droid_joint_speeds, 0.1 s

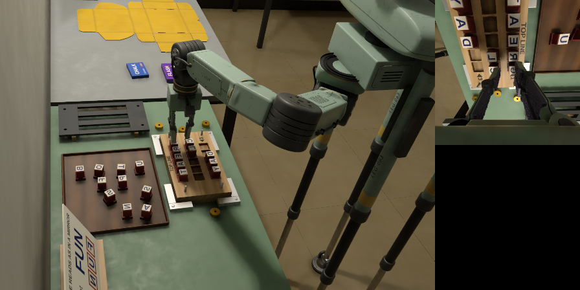R joints -48 109 87 124 72 82 -163, 602 -112 92, 0 0 -100, 100 -5 0, 28. Torso joints 619. Base. Camera 881 838 879, -30 -71 -63, -95 28 14

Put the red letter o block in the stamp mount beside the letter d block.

[0.13, -0.13, 0.16, -0.72, 0.09, 0.13, 0.87, 0.77, 0.003, 0.000, 0.000, 0.00]
